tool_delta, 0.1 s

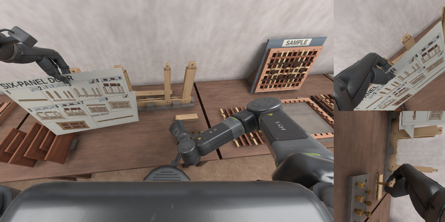R 80 561 275, 44 71 54, -76 -2 65, 3, tips 15 35 125, 16 61 125, 6 46 62, -10 43 56, -22 42 51. L -371 266 331, 0 100 0, 2 0 -100, 0, tips 16 -41 124, 22 -54 125, 6 -51 126, -13 -49 122, -27 -50 109. Base. Head 0 55. Camera 677, 0 82 57, 100 0 0

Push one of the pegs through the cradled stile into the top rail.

R479502503498504515498t501509498i501492498m500500500r500500500l500500500 L500500499500500500501t498475488i498512495m499510494r500503498l500500500 B500500500
